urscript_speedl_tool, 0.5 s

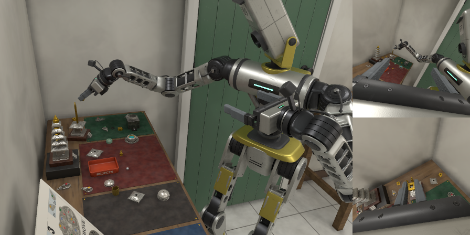R -379 546 1198, -76 65 0, 0 0 100, 17. L 197 309 699, -57 7 82, 81 -12 57, 110. Base. Camera 750, 3 46 89, 100 -6 0

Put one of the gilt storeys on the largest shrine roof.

speedl(in_tool([0.024, 0.001, 0.038, -0.02, -0.03, -0.02]), a=5) # right
rq_move(234) # right
speedl(in_tool([0.000, 0.000, 0.000, 0.00, 0.00, 0.00]), a=5) # left
rq_move(0) # left
set_base([0.000, 0.000, 0.000])
